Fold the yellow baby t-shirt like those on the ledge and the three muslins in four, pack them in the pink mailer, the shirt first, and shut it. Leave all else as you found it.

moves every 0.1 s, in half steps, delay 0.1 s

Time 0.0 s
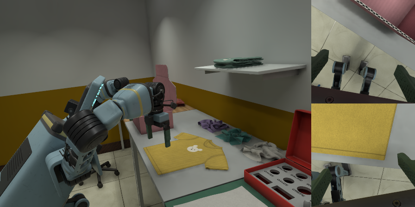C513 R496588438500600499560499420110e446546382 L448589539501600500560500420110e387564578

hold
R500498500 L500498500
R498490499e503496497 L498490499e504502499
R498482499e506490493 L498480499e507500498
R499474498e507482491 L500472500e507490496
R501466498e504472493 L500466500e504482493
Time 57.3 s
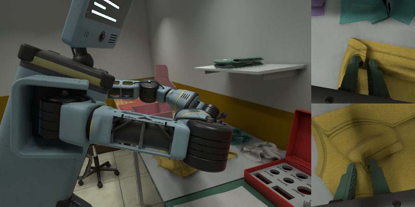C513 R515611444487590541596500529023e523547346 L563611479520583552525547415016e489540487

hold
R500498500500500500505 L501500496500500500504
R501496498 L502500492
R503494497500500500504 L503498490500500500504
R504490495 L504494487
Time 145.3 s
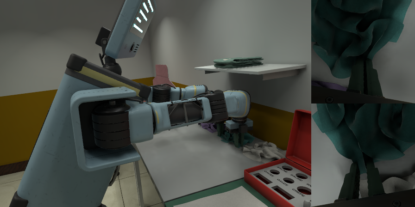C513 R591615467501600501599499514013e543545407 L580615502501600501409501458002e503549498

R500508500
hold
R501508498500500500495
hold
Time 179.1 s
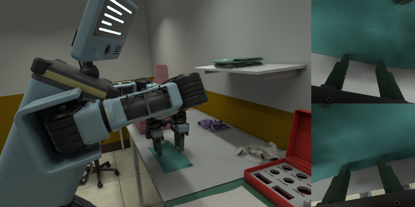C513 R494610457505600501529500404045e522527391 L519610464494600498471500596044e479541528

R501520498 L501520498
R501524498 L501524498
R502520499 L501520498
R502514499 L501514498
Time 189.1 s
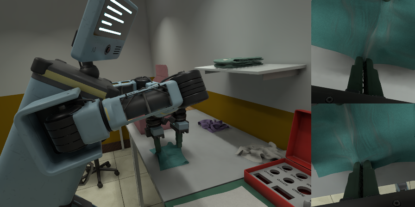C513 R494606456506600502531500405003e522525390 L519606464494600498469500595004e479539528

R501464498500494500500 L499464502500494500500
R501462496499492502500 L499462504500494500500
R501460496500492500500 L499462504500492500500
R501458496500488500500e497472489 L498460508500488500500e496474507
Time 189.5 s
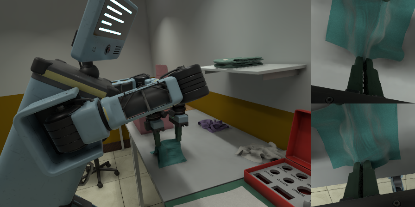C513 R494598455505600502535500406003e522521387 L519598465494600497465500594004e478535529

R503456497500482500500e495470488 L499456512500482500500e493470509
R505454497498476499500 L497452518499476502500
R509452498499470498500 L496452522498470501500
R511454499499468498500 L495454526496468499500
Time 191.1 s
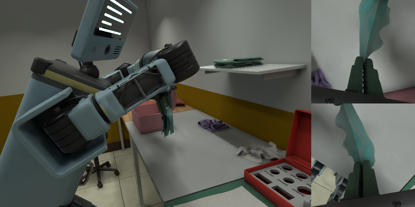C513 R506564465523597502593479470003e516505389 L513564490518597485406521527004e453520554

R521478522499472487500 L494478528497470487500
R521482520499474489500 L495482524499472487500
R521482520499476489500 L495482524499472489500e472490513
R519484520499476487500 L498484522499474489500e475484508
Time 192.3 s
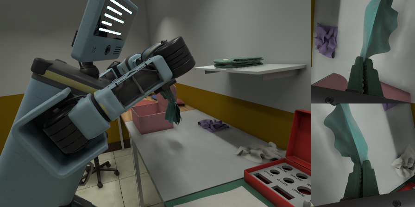C513 R518555477541590518589457516003e514502392 L511555503544590502413544476004e438516561

R510496509502490494500 L500498506502488494500
L501498504
hold
R500500500 L500500500
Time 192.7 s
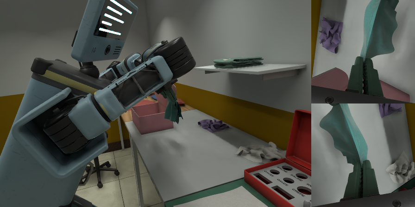C513 R519554479542588521586454521003e514502392 L512554504547588506417547470004e437516561

hold
hold
hold
hold
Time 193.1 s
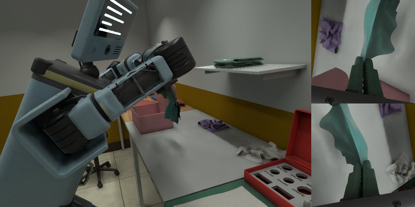C513 R519554479542588521586454521003e514502392 L511554504547588506417547470004e437516561

hold
hold
hold
hold
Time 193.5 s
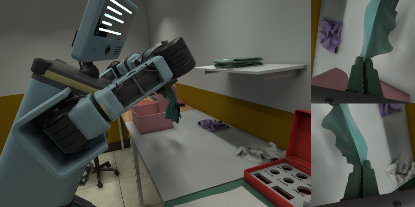C513 R519554479542588521586454521003e514502392 L511554504547588506417547471004e438516561

hold
hold
B500501500
B500504500
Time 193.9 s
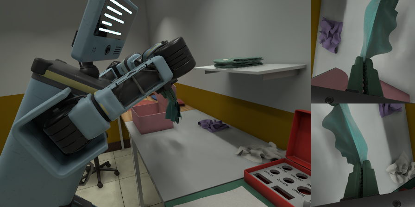C513 R519554479542588521586454521003e514502392 L511554504547588506417547471004e438516561

B500508500
B500512500
B500515500
B501519500
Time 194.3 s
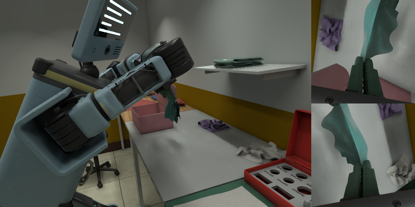C513 R518554483542588522586454521003e513502395 L510554508547588506417547471004e437516564

B501522500
B500525500
B500528500
B500531500
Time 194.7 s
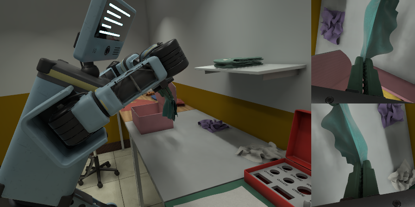C513 R515554492542588522586454521003e511502404 L508554517547588506417547471004e434516573

B501533500
B501534500
B501536500
B500537500
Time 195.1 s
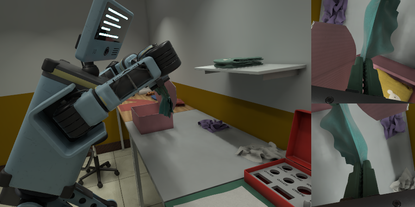C513 R512554506542588521586454521003e507502417 L504554531547588506417547471004e430516586

B500538500
B501539500
B501539499
B501539499
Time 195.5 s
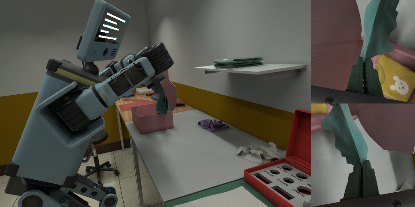C513 R507554522542588522586454521003e502502433 L499554547547588506417547471004e426516602

B500538500
B500538500
B501536500
B501534500
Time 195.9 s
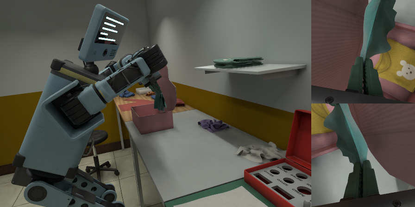C513 R502554538542588521586454521003e497502449 L494554563547588506417547471004e421516618

B500532500
B500530500
B501528500
B501525500
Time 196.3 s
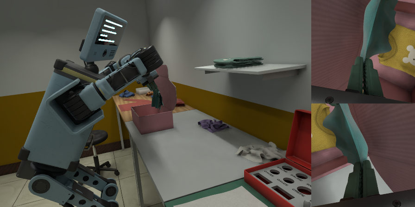C513 R498554551542588521586453521003e493502462 L491554576547588506417547471004e417516632

B500522500
B500518500
B500515500
B500511500
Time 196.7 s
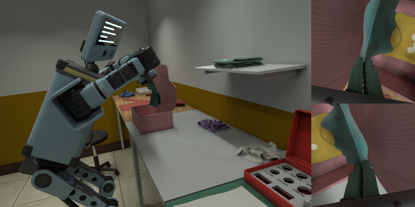C513 R496554560542588521586454521003e491502472 L488554585547588506417547471004e415516641

B500507500
B500504500
hold
hold
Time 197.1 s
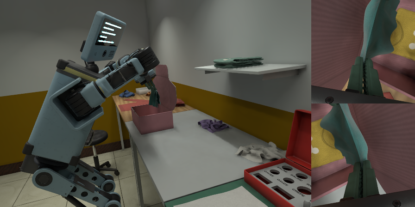C513 R495554562542588521586454521003e490502475 L488554587547588506417547471004e414516644

hold
hold
hold
hold
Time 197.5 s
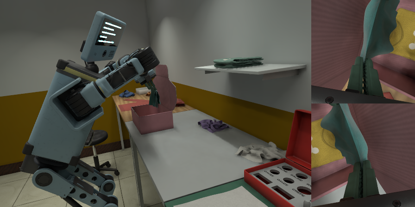C513 R495554562542588521586454521003e490502475 L488554587547588506417547471004e414516644

hold
hold
R504506501501500498500 L504506501501500498500
R506514502501500496500 L506514502501500496500
R508520500502500494500 L508520500502498494500
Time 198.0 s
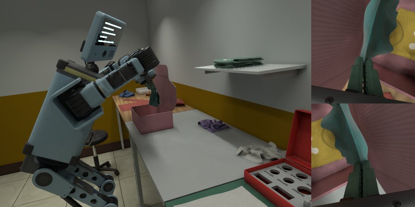C513 R495554562543588522586453520003e490502475 L488554587548588506417547471004e414516644

R508522500502500494500 L508522500502498494500
R510524501 L508524502501500496500
R508528502501500496500 L508526502501500496500
R508532502501502496500 L508530502501500496500
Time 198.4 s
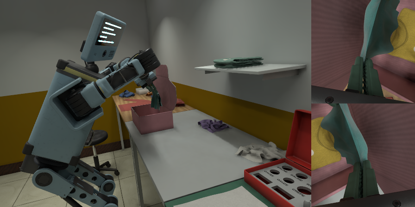C513 R497559562546586523584450520003e491504475 L489559588551586507419550471004e414518645

R506534500501502496500 L506534500501500496500
R504536499 L504536501
R502540499 L504538501
R500542500499500502500e505516505 L500542500499500502500
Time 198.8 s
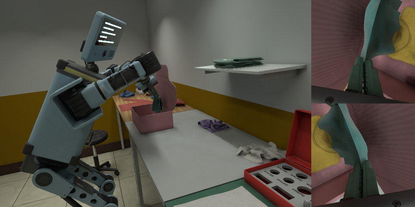C513 R499566563548585523583448519003e492508476 L491566588553585508420552471004e415522645

R498546499499498504500e504518507 L498546499499500504500
R494546498498498506500e507524504 L494546498498500506500
R490546497497500510500e507526504 L490546497497500510500
R487544496497500512500e507524504 L487542496497502512500e501508498
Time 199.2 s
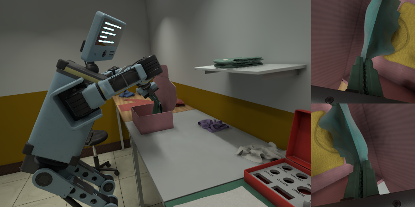C513 R498576562546586523584450520003e493512477 L490576588550586507419550471004e416526646

R481542495496498515500e508526500 L481542495496502515500
R475538493495498517500e506522502 L475536493493502517500
R471536492495498519500 L471538492495502519500
R469534491494498521500 L469536491494502521500
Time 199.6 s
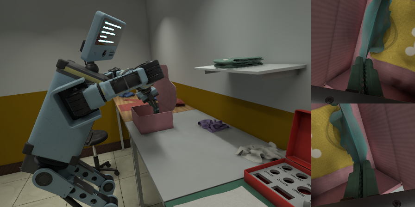C513 R494585561536591520589460522003e495517478 L486585586541591503413540470004e417528646

R469534491494498521500 L469534491494502521500
R469534491494498521500 L467534491494502523500
R469532491494496523500 L467532491494502523500
R472530490494498521500 L471530492494502521500
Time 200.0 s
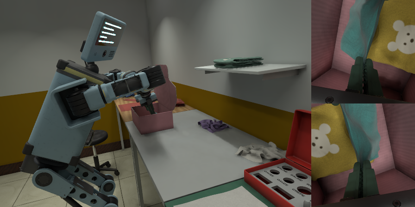C513 R487593559521596516594475525003e496524477 L480593585526597499408525470004e417531646

R474528491495498519500 L473528492495502517500
R477524494496498515500 L475526493496502515500
R479522494496498513500 L479522494496502515500
R481520495494498513500 L483518495494500513500
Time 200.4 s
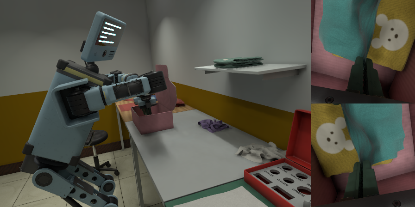C513 R482599558507599513596490527003e497530477 L474599583513599495405510471004e418534646

R485518494495498509500 L485518496497500510500
R487516496498500508500 L487516496498500506500e502500499
R488514497 L488512497498500506500
R492510498499500504500e500504500 L492510498
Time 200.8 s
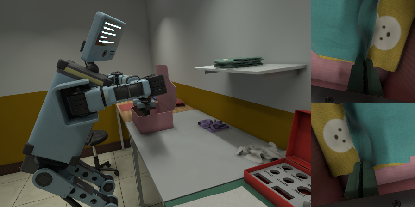C513 R478603556499600510596498528003e497533477 L470603582505600492404502471004e419535645

R492508498e499500502 L492510498499500502500
R494508498499500502500 L494508498499500502500
R494508498 L494506498
L498502499
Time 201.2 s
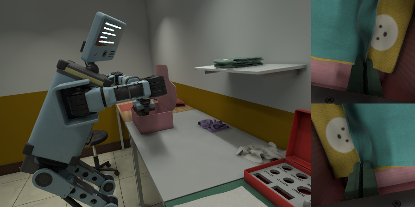C513 R476605556497600509596500528003e497534478 L469605581503600491404500471004e419536645

hold
hold
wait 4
R502492501501500498500 L502492501501500498500
R504482499502500494500 L504482501502500494500
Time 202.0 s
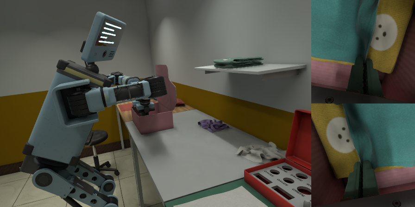C513 R476605556497600509596500528003e498535478 L468605581503600491404500471004e419536645

R508472500502500492500 L506474502502500492500
R510468503503502490500 L510470503503500490500
R512466503503502488500 L513466504503500488500
R515462504504502487500 L515462504504498487500
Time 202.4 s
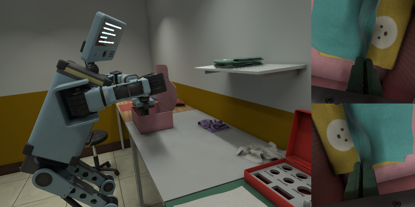C513 R478599556504599511596493527003e497531477 L470599582509599493405507471004e418534646

R519458505504502485500e496462501 L517458505504498485500
R521454506505502483500e491454502 L521454508505498483500
R525450507506502479500e492458500 L526448509506498479500
R531446509506502477500e493462496 L529444508508498477500
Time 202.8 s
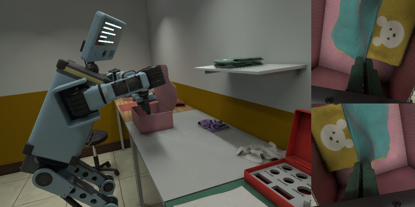C513 R482590557516598515595481526003e496523477 L474590583521598497407519470004e416530646

R537440510506502477500e491458495 L537442510509498475500
R539444511506502477500e487458501 L540446511506498477500
R540458511507502475500 L540458511506496477500
R542472512507502475500 L542470514507496475500
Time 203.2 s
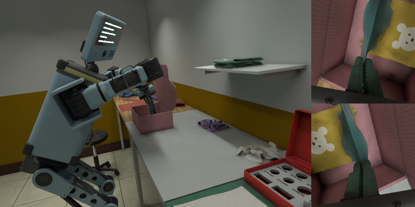C513 R490578560533592519590463523003e494514476 L482578585538592502412537470004e415525646

R544484512507502475500 L544484512507498475500
R544490512507504475500 L544490512507498475500
R539496511506504479500 L539494511506498479500
R531500509504502485500 L529498508504498485500e502500501
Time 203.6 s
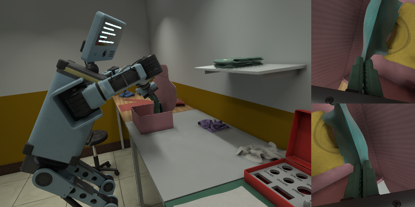C513 R499574562549584523582446519003e493511477 L491574588554584508421554471004e415526646

R519508505503500490500 L519508505503500490500
R512518503502500494500 L512518503502500494500
R506526502 L505526504501500496500
R502528501 L501528502
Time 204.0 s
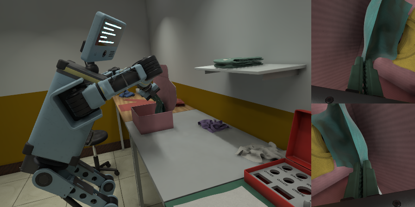C513 R503577564555580525579441517003e493512478 L495577589559580510425559472004e416527646

R496522499 L496522499500500500500
R490514497498500501500 L492514498499500502500
R487510496499500504500e499500504 L487510496498500506500
R485512496498500506500e501498498 L485512496498500508500
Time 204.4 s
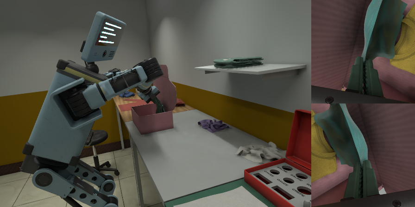C513 R502581563554580524579441518003e493515479 L494581589559580510424559472004e416529646

R483514493498500508500 L483512495498500508500
R481514495497498510500 L481514495497500510500
R479512494496498513500 L477512494497502512500
R475512493496498515500 L475514493496502513500
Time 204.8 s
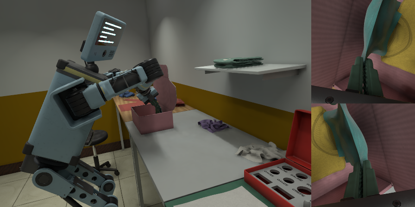C513 R498584562549584523582447519003e494515479 L490584588553584508420553471004e416530646

R473514492496498515500 L473514492495502517500
R473516492495498517500 L473516492495502519500
R473518492495498519500 L473518492495502519500
R471520492494498521500 L471520492495502519500
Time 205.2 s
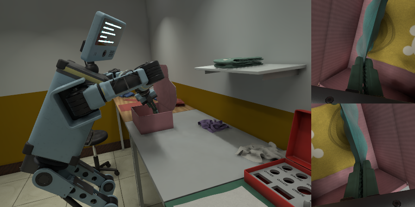C513 R492587561537590521588458522003e495518478 L484587586542591504414541470004e416530646

R472522490492498523500 L471522492494502521500
R472522490492498523500 L471524492494502523500e504498499
R473524492494498523500e505520497 L474526491494502523500
R473526492494498521500e506520500 L474526491494502523500
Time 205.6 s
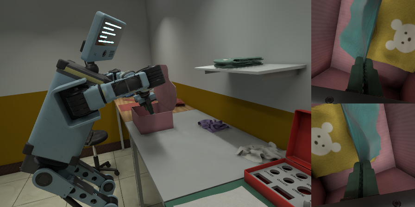C513 R486592559522596516593475525003e496522477 L478592584527596499408526470004e416530646

R475528493495498519500e504524499 L475526493494502521500
R475528493495498519500e504526499 L474526495495502519500
R479526494495498517500 L477526494496502515500
R481526495496498513500 L479526494496500513500
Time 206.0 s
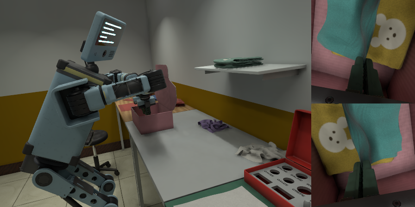C513 R480597557507599512596490527003e497527477 L473598583513599495405511471004e418532646

R483524495497500510500 L483524495497500512500
R485522496498500508500 L485522496497502510500
R487518496498500508500 L488518497498502506500
R491516495498500506500 L490516497498500506500
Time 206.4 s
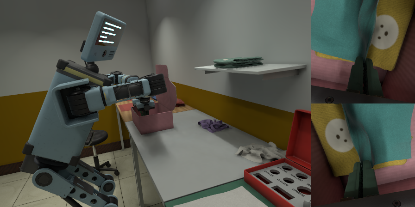C513 R477603556500599510596497528003e497532477 L469603582505600492404502471004e418534646

R492512498499498504500 L492512498
R494510498 L494510498498500501500
R496506499499500502500
hold
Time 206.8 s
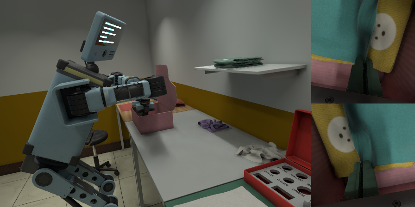C513 R475605556497600509596500529003e497534477 L468605581503600491404500471004e418536646

hold
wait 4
R496500499500500500509 L496500499502500501508
R492500498500500500517 L490500497502500501516
R490500497 L489500495
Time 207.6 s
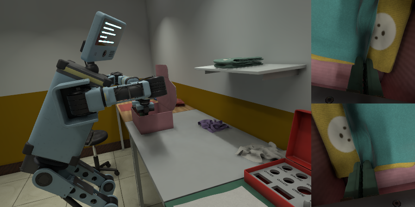C513 R475605555497600509596501528007e498535477 L467605581503600491404500471004e418536646

R490500497500500500506 L490500497500500500508
R492498498 L494500498
R494496498 L496498499
R496490499 L496490499
